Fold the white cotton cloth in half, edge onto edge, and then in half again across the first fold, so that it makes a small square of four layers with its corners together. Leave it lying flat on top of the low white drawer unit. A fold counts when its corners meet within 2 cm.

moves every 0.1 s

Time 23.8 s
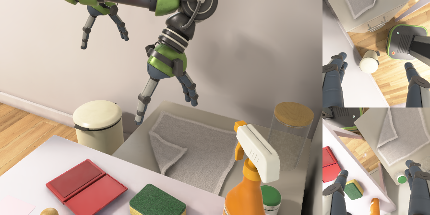C533 R504592396500600500582500557126t500425646i512574647m488574647e436513406 L454588492500600500418500443126t500575645i512426647m488426647e385508498

R499499500t500501500i500499500m500499500 L499499500t500499500i500501500m500501500
R500498502500497500500t500509500i500491500m500491500 L501498500500498500500t500491500i500509500m500509500
R502496504500493500500t500512500i500488500m500488500 L504497499500494500500t500488500i500512500m500512500
R507492508499484500500t500511500i500489500m500489500 L510494497500486500500t500489500i500511500m500511500
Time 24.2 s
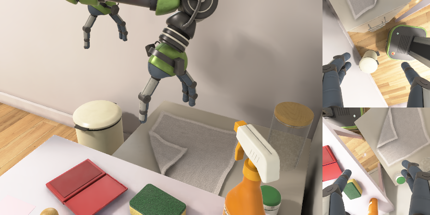C533 R505592396500600500581500559115t500433646i512565647m488565647e436513406 L455587491500600500419500441116t500567646i512434647m488434647e386508498

R513487513499473501500t500510499i500490499m500490499 L516491495500478500500t500489500i500511500m500511500
R517483517499465501500t500503500i500501500m500501500 L522488494500470499500t500489500i500511500m500511500
R520481520499459501500t500510501i500493501m500493501 L526486493500466500500t500489500i500511500m500511500
R521480521498457501500t500504500i500496500m500496500 L528485492499463500500t500489500i500511500m500511500
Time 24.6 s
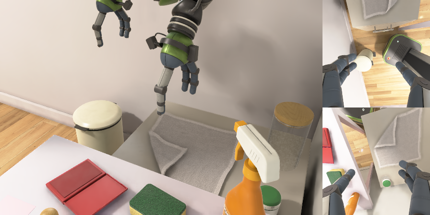C533 R511587401499600499552502585096t500444646i512557647m488557647e436513408 L462584489500600501442500419086t500552646i512449647m488449647e388507499

R522480522498455500500i500497499m500497499 L529485492499462500500t500489500i500511500m500511500
R522480522498455500500t500500499i500498499m500498499 L529485492499462499500t500489500i500511500m500511500
R521479522498455500500t500510500i500493500m500493500 L529485492500462499500t500489500i500511500m500511500
R521479522498455500500t500524499i500483501m500483501 L529484492500462499500t500489500i500512500m500512500
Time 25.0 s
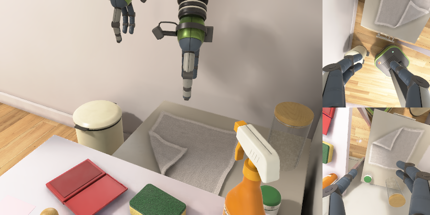C533 R518581408500600496506504600083t500451646i512551647m488551647e435513411 L472580487500600500480500402060t500539646i512462647m488462647e391506499

R521479522498455499500t500499500i500499500m500499500 L529484491500462499500t500488500i500512500m500512500
R521480522498455499500i500505500m500505500 L529485491499462499500t500498499i500501499m500501499
R521480521498455499500 L529485491499462500500t500488497i500509498m500509498
R522479521498455499500 L529485492499462500500t500495500i500505500m500505500
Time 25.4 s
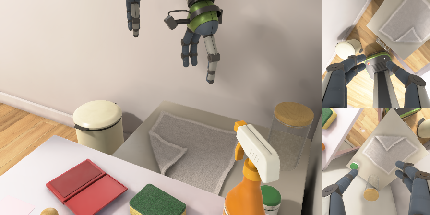C533 R524576414502600495464505593086t500448646i512551647m488551647e433513412 L480576484500600500516500401045t500531645i512469646m488469646e392505499

R522479522498455498500 L529484492500462500500t500490498i500508499m500508499
R521479522499455498500t500499500 L528485492500462499500t500480493i500517496m500517496
R521479521499456498500 L529484491500462499500t500495499i500504499m500504499
R521479520499456498500 L528485491500463499500t500507503i500496502m500496502
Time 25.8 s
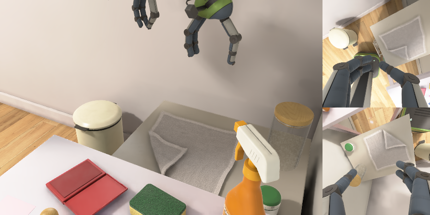C533 R532570421505600495425507565089t500446646i512553647m488553647e432513412 L490571482499600500554500416014t500514641i512483644m488483644e394504497

R521480520499457497500 L528485492500463499500
R519481519499460497500 L526486492500466499500
R517483517500465497500 L523487494500470499500i500498500m500498500
R513486513500472498500 L517490495500477499500
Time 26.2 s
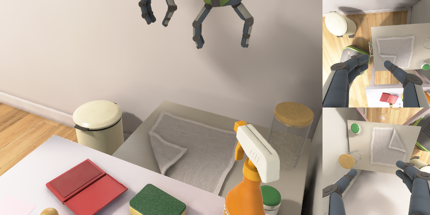C533 R539563428509600498403510523089t500446646i512553647m488553647e432513412 L499567479500600500583500445035t500526646i512474647m488474647e398502494

R509490509500480499500 L511493496500484499500
R505493505500488499500 L507495498500490499500
hold
hold
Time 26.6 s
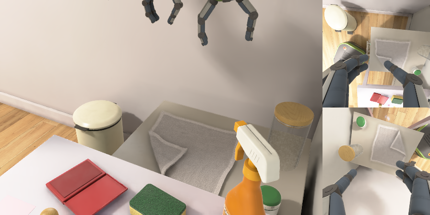C533 R541562429510599499401510509089t500446646i512553647m488553647e433513412 L502565479500600500589500455035t500527646i512474646m488474646e400501493

L499499500500499500500
L498499500
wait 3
R498499501
R497498501 L497499500
hold
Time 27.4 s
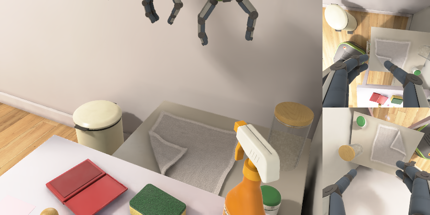C533 R541562429510599499401511509089t500446646i512553647m488553647e433513412 L502565478500600500589500455035t500527646i512474646m488474646e400501493

L497498501
hold
R498499500 L498499501
hold
hold
